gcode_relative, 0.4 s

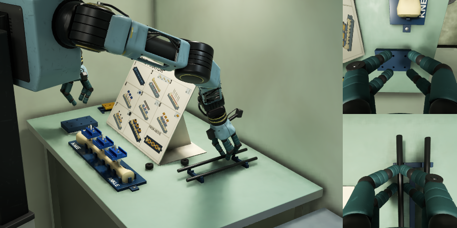R 591 -280 38, 34 -11 -93, -30 -95 0, 0, tips 18 -6 130, 19 6 130, -19 12 131, -19 -10 131. L 423 278 140, 0 0 -100, -95 30 0, 24, tips 19 20 131, 19 -20 131, -19 -19 131, -19 20 131. Base. Camera -709 -1137 795, 71 60 -37, 65 -76 0

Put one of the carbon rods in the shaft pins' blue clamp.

T1 G91 G1 X-30.9 Y2.0 Z61.9 A-1.2 B0.2 C-5.7 S0.0
T2 G91 G1 X0.0 Y0.0 Z0.0 A0.0 B0.0 C0.0 S24.6
